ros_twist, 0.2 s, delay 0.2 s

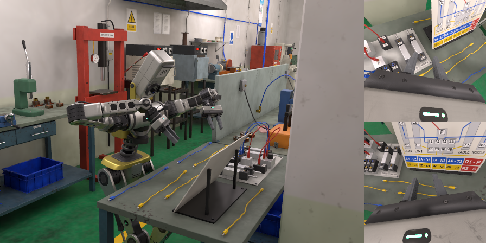R 426 -168 233, 62 34 -71, 48 -88 0, 38. L 430 162 236, 62 -34 -71, -48 -88 0, 38. Base. Camera 1417 -1371 672, -61 76 -22, 78 63 4

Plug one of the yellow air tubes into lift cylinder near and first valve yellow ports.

right_twist: {linear: {x: 0.000, y: 0.000, z: 0.000}, angular: {x: 0.00, y: 0.00, z: 0.00}}
right_gripper: {position: 0.038}
left_twist: {linear: {x: 0.000, y: 0.000, z: 0.000}, angular: {x: 0.00, y: 0.00, z: 0.00}}
left_gripper: {position: 0.038}
cmd_vel: {linear: {x: 0.000, y: 0.000}, angular: {z: -0.55}}
